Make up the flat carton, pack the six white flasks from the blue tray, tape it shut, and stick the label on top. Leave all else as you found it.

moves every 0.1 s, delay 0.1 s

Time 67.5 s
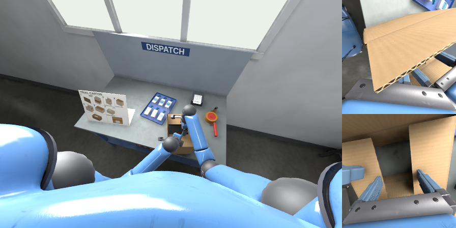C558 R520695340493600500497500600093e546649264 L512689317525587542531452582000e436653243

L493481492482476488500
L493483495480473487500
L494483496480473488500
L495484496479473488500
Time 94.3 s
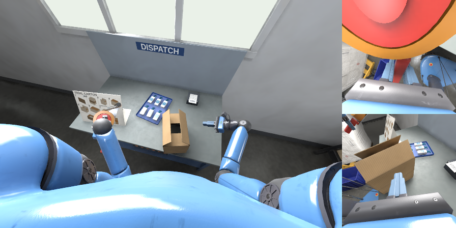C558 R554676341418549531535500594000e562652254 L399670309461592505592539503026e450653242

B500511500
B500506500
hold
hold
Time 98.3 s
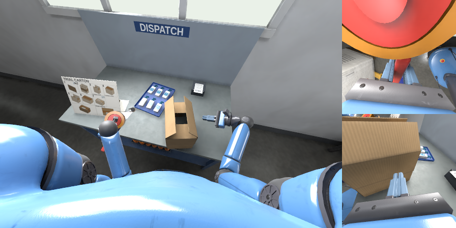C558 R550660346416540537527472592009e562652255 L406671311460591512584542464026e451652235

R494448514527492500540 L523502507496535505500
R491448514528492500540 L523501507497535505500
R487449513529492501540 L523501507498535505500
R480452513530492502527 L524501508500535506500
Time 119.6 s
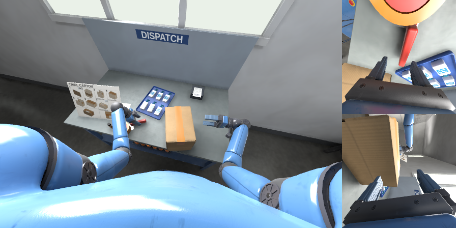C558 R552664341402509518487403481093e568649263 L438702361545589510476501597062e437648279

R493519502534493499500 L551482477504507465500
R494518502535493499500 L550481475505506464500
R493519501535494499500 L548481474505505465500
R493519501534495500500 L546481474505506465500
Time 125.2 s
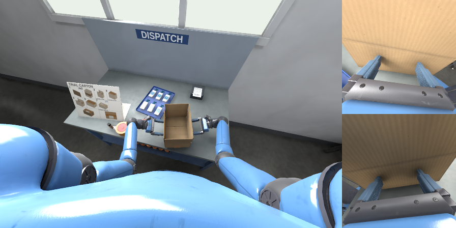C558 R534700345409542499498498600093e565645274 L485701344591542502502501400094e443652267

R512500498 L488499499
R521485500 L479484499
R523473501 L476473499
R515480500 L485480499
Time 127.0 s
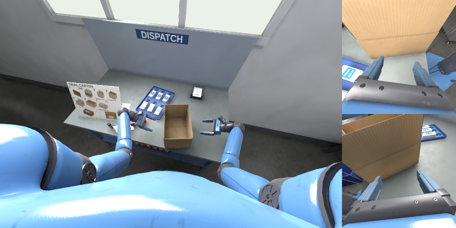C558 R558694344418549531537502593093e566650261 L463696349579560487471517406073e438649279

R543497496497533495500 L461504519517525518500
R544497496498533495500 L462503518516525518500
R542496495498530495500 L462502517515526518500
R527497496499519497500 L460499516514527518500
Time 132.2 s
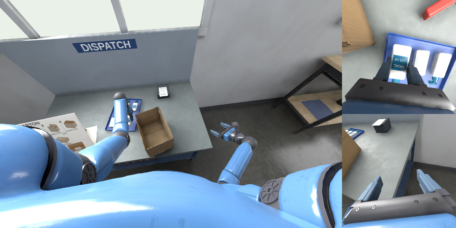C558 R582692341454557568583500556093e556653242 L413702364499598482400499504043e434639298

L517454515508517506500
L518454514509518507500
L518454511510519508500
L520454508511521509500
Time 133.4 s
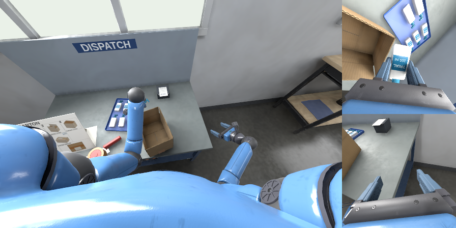C558 R582692342454557568583500556093e556653242 L447654361479589540440456567043e449650277

L539509466499513497500
L538512465498512496500
L536513463498511496500
L532513464498510497500
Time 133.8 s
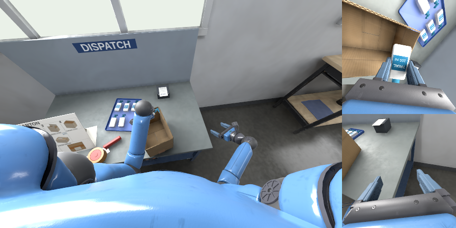C558 R582692341454557568583500556093e556653242 L466659344492590542453459579043e449653259

L519509478498507498500
L507503493
hold
hold
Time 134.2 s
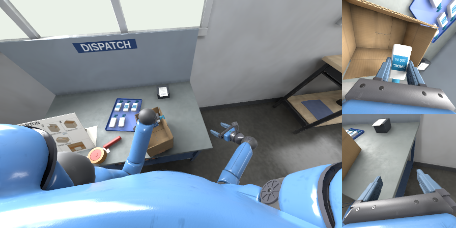C558 R582692342454557568583500556093e556653242 L471661338497591541458462582043e447653254

hold
hold
L500500499
L501500499
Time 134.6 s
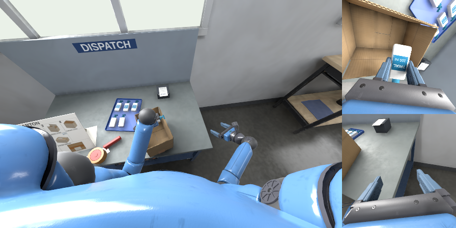C558 R582692341454557568583500556093e556653242 L471661338497591541458462582043e447653254

hold
hold
hold
L500521498492499502500
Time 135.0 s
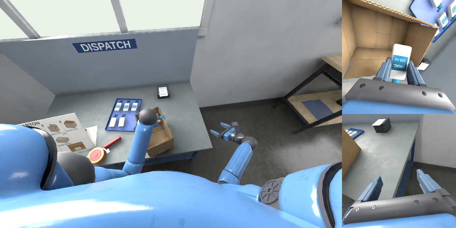C558 R582692341454557568583500556093e556653242 L471661338496591541458462582043e447653254

L500542495484499504500
L499551494482500505500
L499551495482500505500
L499551495482500505500
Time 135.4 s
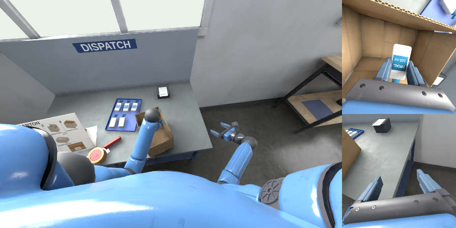C558 R582692341454557568583500556093e556653242 L471679336490598520459478589043e448653256

L499549495483500505500
L499546496487500504500
L499544498491500502500
L500541499495500501500
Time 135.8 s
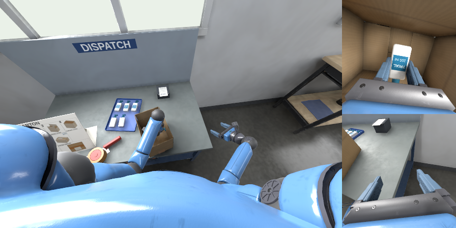C558 R582692341454557568583500556093e556653242 L470701335483599496460497591043e451653262

L500536499497500501500
L500525499
L500514499500500500514
L500506499501500500511
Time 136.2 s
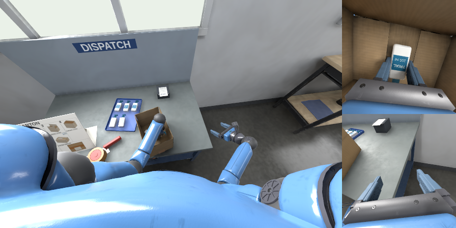C558 R582692341454557568583500556093e556653242 L470715334482598492460500591043e452652265

hold
hold
hold
hold
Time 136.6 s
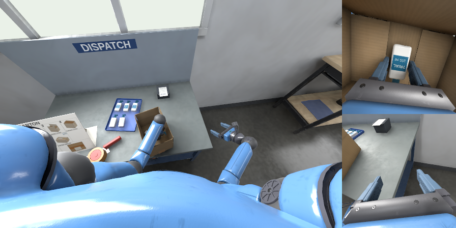C558 R582692342454557568583500556093e556653242 L470716334482598493460499591054e451652265

L499498500
L499489500
L500478500
L500465500501500499500
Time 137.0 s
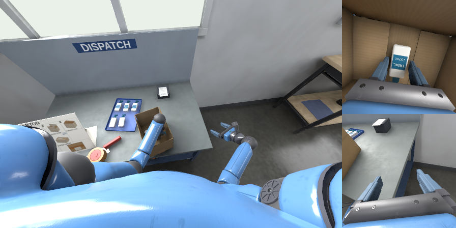C558 R582692341454557568583500556093e556653242 L470711334482598493459499591054e451652264

L500455501504500499500
L501452502509500498500
L501452503513500496500
L501452503516500495500
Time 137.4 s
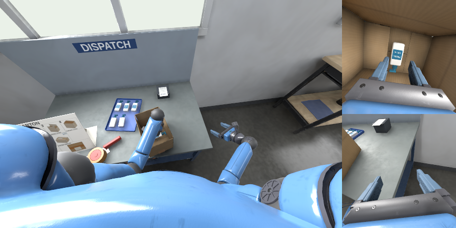C558 R582692341454557568583500556093e556653242 L470693335485599503459491591054e450653262

L501451504517500495500
L501451504516500495500
R500499500 L500453505515498495506
R500495500 L491467511511486494500
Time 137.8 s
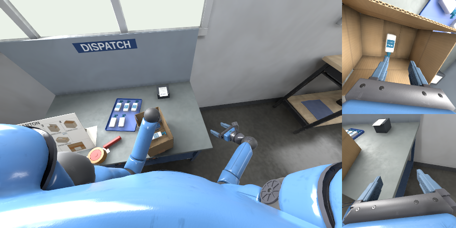C558 R582692342454557568583500556093e556653242 L471672337493596527458473586054e448653256

R500492500 L481482517506473491500
R500494500 L476490519504467489500
L475492518504466489500
L474492517504467490500
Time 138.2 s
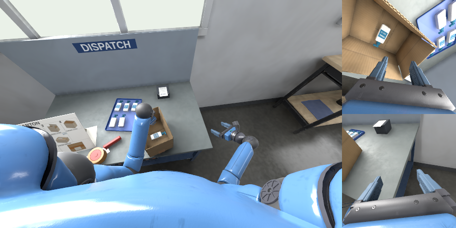C558 R582689341454557568583500556093e556653242 L463664344494594534424474559060e449653259

L474492516504467490500
L474494514504467490500
L474496513504466490500
L474498513503466491500
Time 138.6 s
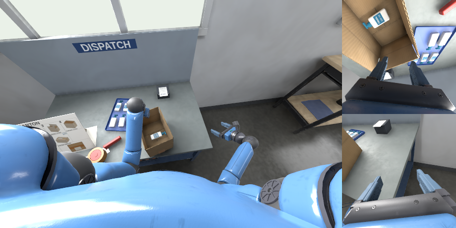C558 R582689341454557568583500556093e556653242 L451661350491593535402486512060e448652264

L474499513503467491500
L475502512503467491500
L476504510503466491500
L477506509502466491500
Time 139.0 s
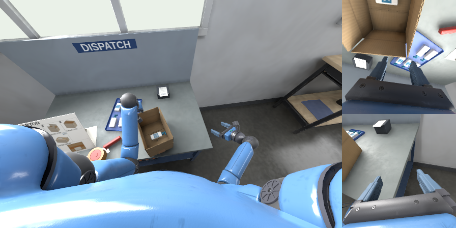C558 R582689341454557568583500556093e556653242 L440662356487593533408501461060e447651270

L477508509502466491500
L478511508503466491500
L479513507503467491500
L479515506502467491500
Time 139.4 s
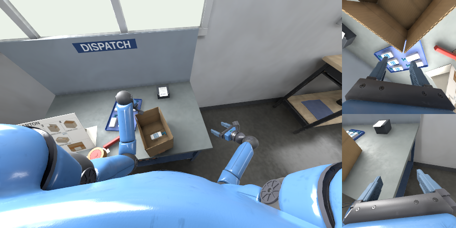C558 R582689341454557568583500556093e556653242 L430666360484594529441514421060e445650274

L479517505502466491500
L480518505503466492500
L481519504503466492500
L481520504503466491500
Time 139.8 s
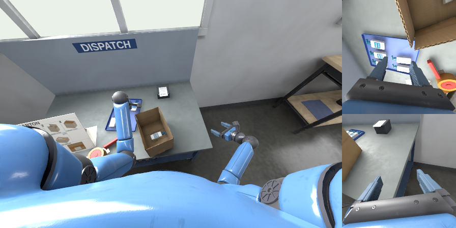C558 R582689341454557568583500556093e556653242 L421674362483596523490522403060e442650276

L481521503503467490500
L482521503503467490500
L482521503503466491500
L482521503503466491500
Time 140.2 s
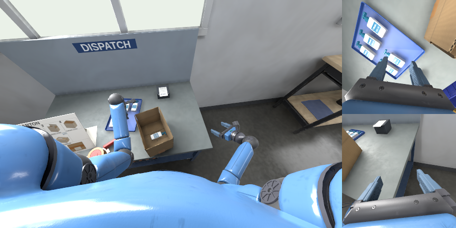C558 R582689341454557568583500556093e556653242 L412683364487597519543523413060e439649278

L482521503503467490500
L482520503503467490500
L481519503503467491500
L481518503503467490500
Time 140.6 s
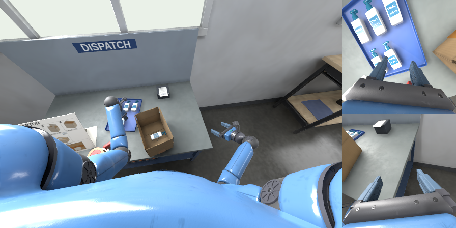C558 R582689341454557568583500556093e556653242 L404693365492598518583516447060e436648280

L481518502503466490500
L481517502502466490500
L482515502502469491500
L489508501501481495500
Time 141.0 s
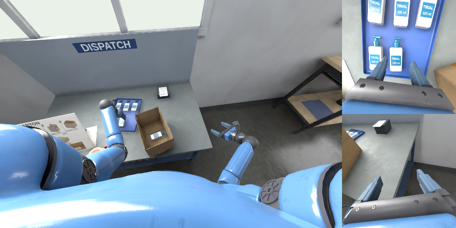C558 R582689341454557568583500556093e556653242 L396701366498598518600503495060e431646283

L497502500
hold
hold
hold
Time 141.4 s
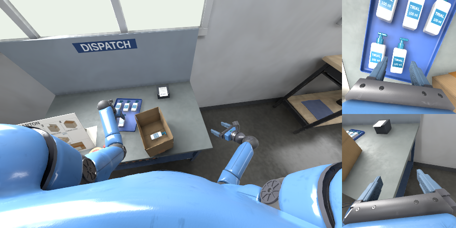C558 R582689341454557568583500556093e556653242 L394702367499598519600500506060e430646284

L500511501
L500523502
L501526502501500500500
L501523501
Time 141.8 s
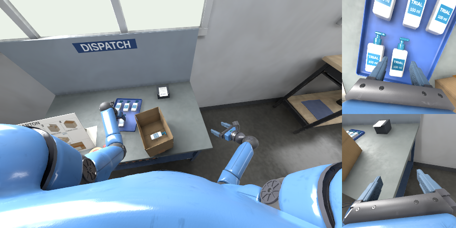C558 R582689341454557568583500556093e556653242 L394709367499598519600500506060e430645284

L500518500
L500511500500500500474
L500505499
hold
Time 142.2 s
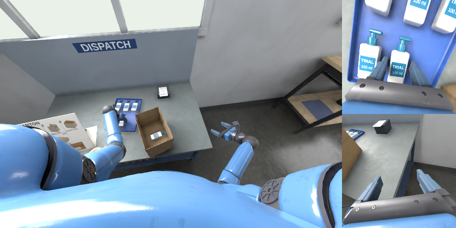C558 R582689341454557568583500556093e556653242 L394716367499598519600500506060e429645285

hold
hold
hold
L500498500
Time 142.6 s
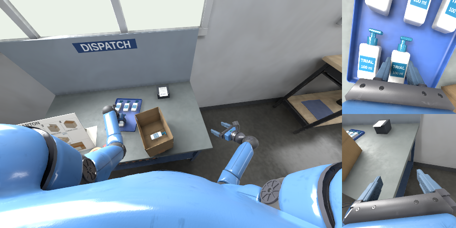C558 R582689341454557568583500556093e556653242 L394716367499598519600500506043e429645285

L500492500
L500484500
L500473500
L502464500500501501500
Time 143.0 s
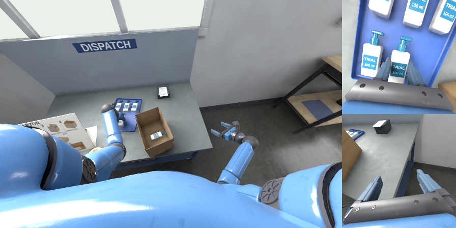C558 R582689341454557568583500556093e556653242 L394709367499598520600500506043e430646284

L514460498502508504500
L527459496505515507500
L532457495506518508500
L532455494505519507500
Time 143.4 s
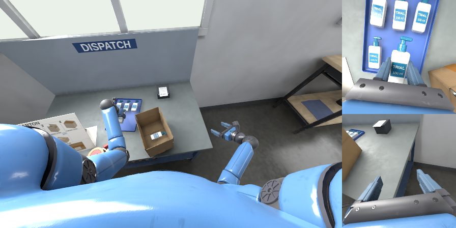C558 R582689341454557568583500556093e556653242 L402693366495597525599508491043e434648279

L532455493504521506500
L532456493504522505500
L533458491504522504500
L536460488505522503500
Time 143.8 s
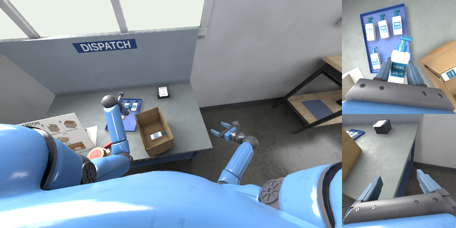C558 R582689341454557568583500556093e556653242 L416673363495594534591519462043e439650274

L540466485505521502500
L544471482504521501500
L547479479503521500500
L550487477503521499500
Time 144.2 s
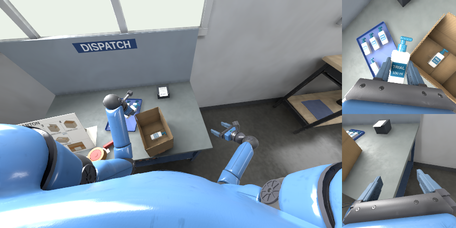C558 R582689341454557568583500556093e556653242 L434659356503591541574525437043e442652269

L551497476501520499500
L551504475499520499500
L551510473498520498500
L546512474497518498500
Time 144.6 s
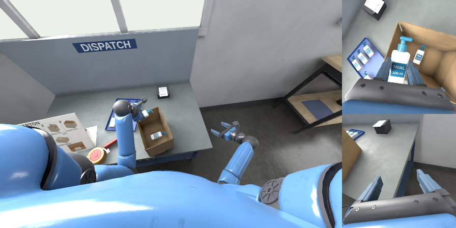C558 R582689341454557568583500556093e556653242 L456658345516591539552525418043e446653260

L528508484498511498500
L510503495
hold
hold
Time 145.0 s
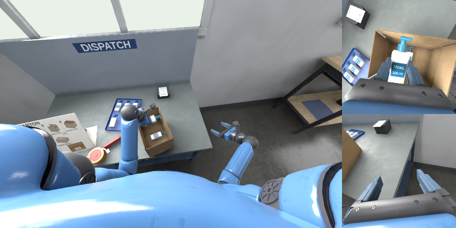C558 R582689341454557568583500556093e555653242 L466661339523591534541523412043e446653254

L500500500
hold
L500511502496501501500
L498532507489502503500
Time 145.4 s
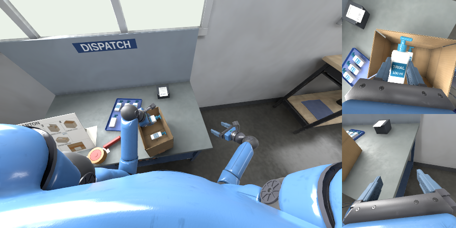C558 R582689342454557568583500556093e556653242 L466663340523592532541521411043e446653255

L496546510485502504500
L494550510485501503500
L494549510489500502500
L494548511493500502500
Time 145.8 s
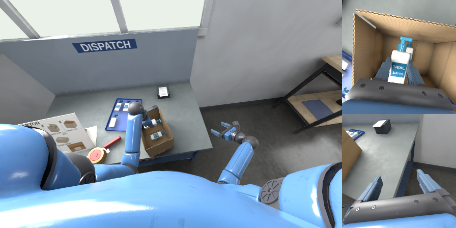C558 R582689341454557568583500556093e556653241 L464682343519597512538504408043e447653261

L494546511496500502500
L495544510
L497542507
L498540504
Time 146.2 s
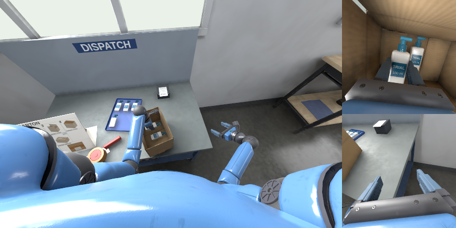C558 R582689341454557568583500556093e556653242 L462702348517598506538499408043e447652265

L499532502
L499519501
L500508500501500500514
L500503500501500500511
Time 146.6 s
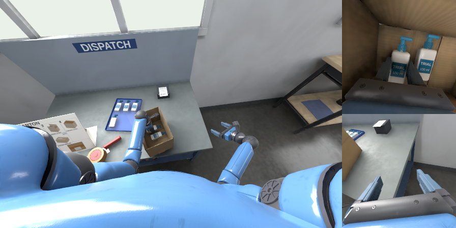C558 R582689341454557568583500556093e556653242 L461714349517598507538500408043e447652265

hold
L500499500
hold
hold
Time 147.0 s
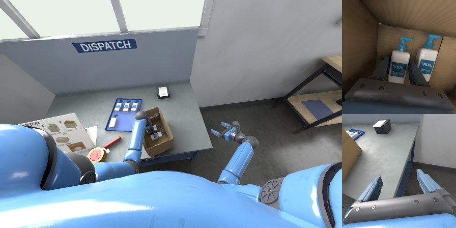C558 R582689341454557568583500556093e556653242 L461715349517598508538501408054e447652265

L500494500
L500483500
L500471499
L501460498
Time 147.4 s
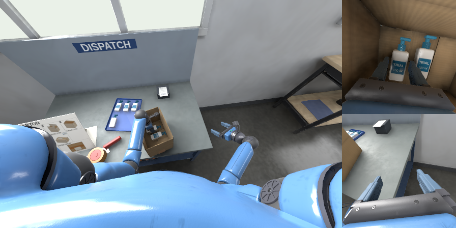C558 R582689341454557568583500556093e556653242 L461708349517598508538501408054e447652264

L503454494
L505454488
L506454485502500499500
L506453487505500498500
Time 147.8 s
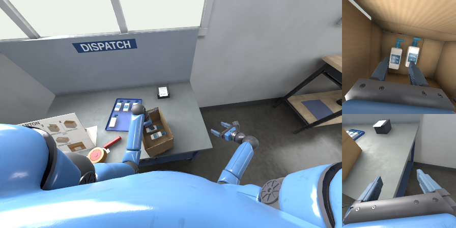C558 R582689341454557568583500556093e556653242 L463690345517598509539502408054e447653263

L506453490509500498500
L506453492513500497500
R500497500 L493460496513497497506
R500493500 L470473501509493497500
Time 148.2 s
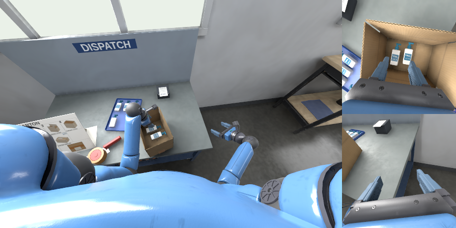C558 R582689341454557568583500556093e555653242 L463667341521594527541517410054e446653257

R499492500 L453485504505489497500
L448490504503487498500
L447494504502486498500
L447498504501485498500
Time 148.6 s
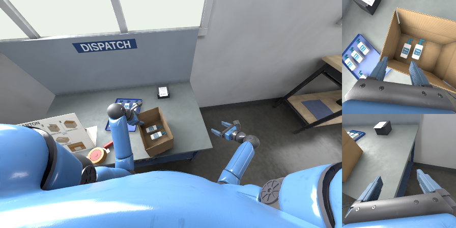C558 R582687341454557568583500556093e556653242 L445662343519591536555520419060e445653256

L448505506499484499500
L450514509496483499500
L452521513494481498500
L455527515493481497500
